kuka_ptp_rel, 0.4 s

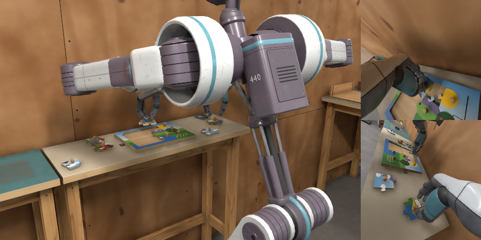R joints 87 79 -79 109 103 -43 -36, 618 -363 59, 2 4 -100, 57 82 4, 34, tips 22 31 153, 34 85 155, 9 85 154. L joints 101 21 -92 107 49 -115 131, 669 -3 84, 3 2 -100, -64 -77 -3, 1, tips 21 -48 153, 34 -71 154, 9 -68 154. Torso joints 479. Base. Camera -664 704 552, 79 -53 -31, -56 -83 -1

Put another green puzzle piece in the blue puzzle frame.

R: PTP_REL {A1 0.18, A2 0.02, A3 0.04, A4 0.33, A5 -0.41, A6 -0.09, A7 0.53}
R: GRIP(33.7)
L: PTP_REL {A1 4.71, A2 -4.82, A3 -6.44, A4 -5.57, A5 9.34, A6 1.46, A7 12.34}
L: GRIP(0.0)
